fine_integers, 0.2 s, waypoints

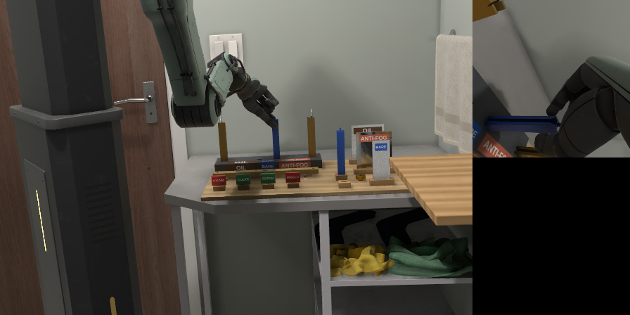R 638 416 156, 50 -36 -79, 65 76 7, 15, tips 19 32 149, 20 81 150, 8 52 90, -13 48 80. Base. Camera -390 -937 444, 53 82 -23, 83 -56 -7
63800,41604,15625,8912,23271,-2141,1550,1942,3175,14857,2014,8051,15009,825,5219,8970,-1328,4798,7990,0,0,0

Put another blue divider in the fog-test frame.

63379,41917,16710,8911,23271,-2142,2022,1943,2725,14857,1964,8501,15009,819,5230,8994,-1320,4840,7948,34,0,-3
